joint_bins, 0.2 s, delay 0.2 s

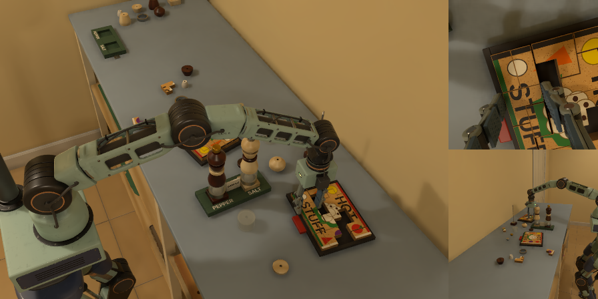R joints 12 66 -5 47 5 68 -99, 689 -156 39, 0 1 -100, 99 -11 0, 52. Torso joints 387. Base. Camera 97 -806 1135, 30 63 -72, 90 -43 0

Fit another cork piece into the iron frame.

128 126 128 128 128 130 128 121 128 128 128 128
